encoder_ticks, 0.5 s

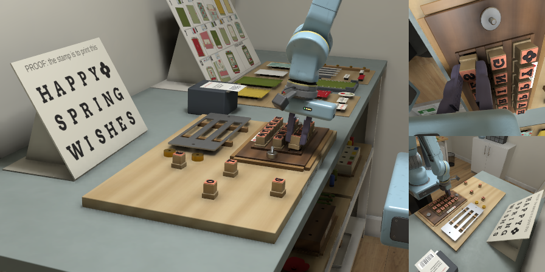R joints 12 23 15 141 -5 12 91, 396 22 888, 10 10 -99, 99 -1 10, 19. Torso joints 507. Camera 135 1246 1287, 34 -89 -31, -93 -36 2
2186,2309,2219,3657,1993,2185,3078,19,507

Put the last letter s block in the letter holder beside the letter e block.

2063,2333,2115,3625,1911,2256,3149,29,507
